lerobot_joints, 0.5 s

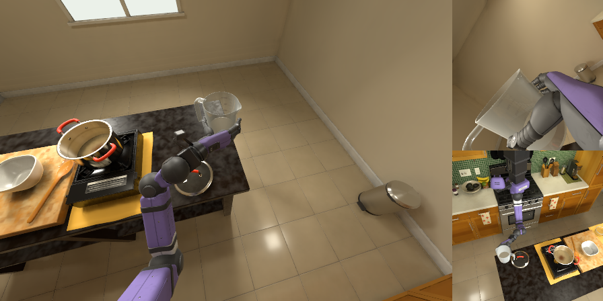R joints -62 15 122 61 -33 46, 442 375 1283, 61 78 -10, 79 -61 0, 93, tips 14 -11 122, 21 112 113, 4 110 120, -13 108 118, -28 104 96. Torso joints 409. Base. Head 55 58. Camera 240 56 1678, 31 43 -85, 82 -57 0
{"j1.pos": -62.4, "j2.pos": 15.3, "j3.pos": 122.1, "j4.pos": 61.5, "j5.pos": -33.3, "j6.pos": 45.8, "grip.pos": 100, "thumb_x.pos": 14.0, "thumb_y.pos": -10.7, "thumb_z.pos": 121.7, "index_x.pos": 20.6, "index_y.pos": 112.2, "index_z.pos": 113.0, "middle_x.pos": 3.6, "middle_y.pos": 110.5, "middle_z.pos": 119.9, "ring_x.pos": -12.9, "ring_y.pos": 108.0, "ring_z.pos": 117.8, "little_x.pos": -28.1, "little_y.pos": 103.8, "little_z.pos": 96.3, "t1.pos": 408.8, "forward.pos": 0.0, "left.pos": 0.0, "turn_left.pos": 0.0, "pan.pos": 54.9, "tilt.pos": 57.9}

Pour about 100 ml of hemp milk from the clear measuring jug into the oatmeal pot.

{"j1.pos": -62.2, "j2.pos": 15.2, "j3.pos": 122.2, "j4.pos": 61.2, "j5.pos": -33.5, "j6.pos": 46.0, "grip.pos": 99, "thumb_x.pos": 15.0, "thumb_y.pos": 30.3, "thumb_z.pos": 119.7, "index_x.pos": 21.6, "index_y.pos": 93.2, "index_z.pos": 117.9, "middle_x.pos": 5.2, "middle_y.pos": 89.9, "middle_z.pos": 122.8, "ring_x.pos": -12.9, "ring_y.pos": 93.0, "ring_z.pos": 121.8, "little_x.pos": -28.2, "little_y.pos": 103.8, "little_z.pos": 96.2, "t1.pos": 408.9, "forward.pos": 5.1, "left.pos": 14.0, "turn_left.pos": 12.4, "pan.pos": 54.8, "tilt.pos": 58.0}
